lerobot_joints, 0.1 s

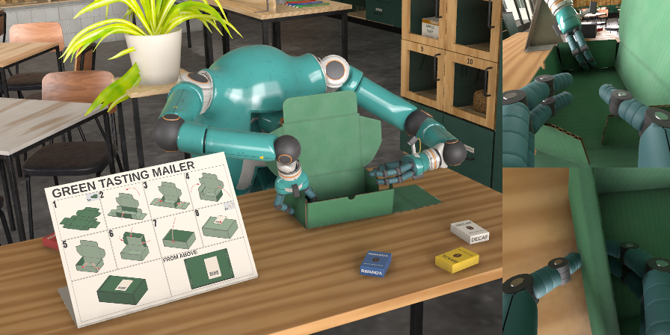R joints 101 59 -75 95 115 -81 -23, 455 -100 805, -37 28 -88, 24 95 20, 22, tips 0 -13 142, 12 24 148, -12 28 148. L joints 55 55 -22 85 139 -76 0, 499 134 869, -15 -98 -14, -98 17 -10, 28, tips 0 23 145, 12 -22 147, -12 -22 146. Torso joints 374. Base. Camera 2121 -964 1608, -86 38 -34, 42 90 -5
{"right_j1.pos": 100.7, "right_j2.pos": 58.6, "right_j3.pos": -74.6, "right_j4.pos": 94.9, "right_j5.pos": 114.6, "right_j6.pos": -80.9, "right_j7.pos": -23.2, "right_grip.pos": 17, "right_thumb_x.pos": 0.0, "right_thumb_y.pos": -12.5, "right_thumb_z.pos": 142.2, "right_index_x.pos": 11.5, "right_index_y.pos": 24.5, "right_index_z.pos": 147.9, "right_middle_x.pos": -11.5, "right_middle_y.pos": 27.8, "right_middle_z.pos": 147.6, "left_j1.pos": 54.8, "left_j2.pos": 55.0, "left_j3.pos": -22.0, "left_j4.pos": 84.7, "left_j5.pos": 138.7, "left_j6.pos": -76.2, "left_j7.pos": 0.5, "left_grip.pos": 22, "left_thumb_x.pos": 0.0, "left_thumb_y.pos": 22.5, "left_thumb_z.pos": 145.1, "left_index_x.pos": 11.5, "left_index_y.pos": -22.1, "left_index_z.pos": 146.5, "left_middle_x.pos": -11.5, "left_middle_y.pos": -22.3, "left_middle_z.pos": 146.5, "t1.pos": 374.4, "forward.pos": 0.0, "left.pos": 0.0, "turn_left.pos": 0.0}

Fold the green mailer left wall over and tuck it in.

{"right_j1.pos": 101.0, "right_j2.pos": 58.4, "right_j3.pos": -74.7, "right_j4.pos": 94.8, "right_j5.pos": 114.4, "right_j6.pos": -81.1, "right_j7.pos": -23.0, "right_grip.pos": 19, "right_thumb_x.pos": 0.0, "right_thumb_y.pos": -14.4, "right_thumb_z.pos": 141.1, "right_index_x.pos": 11.5, "right_index_y.pos": 26.3, "right_index_z.pos": 146.7, "right_middle_x.pos": -11.5, "right_middle_y.pos": 29.6, "right_middle_z.pos": 146.5, "left_j1.pos": 54.8, "left_j2.pos": 55.0, "left_j3.pos": -21.9, "left_j4.pos": 84.6, "left_j5.pos": 138.7, "left_j6.pos": -76.2, "left_j7.pos": 0.5, "left_grip.pos": 22, "left_thumb_x.pos": 0.0, "left_thumb_y.pos": 22.6, "left_thumb_z.pos": 145.1, "left_index_x.pos": 11.5, "left_index_y.pos": -21.4, "left_index_z.pos": 146.4, "left_middle_x.pos": -11.5, "left_middle_y.pos": -22.2, "left_middle_z.pos": 146.4, "t1.pos": 374.4, "forward.pos": 0.0, "left.pos": 0.1, "turn_left.pos": 0.0}
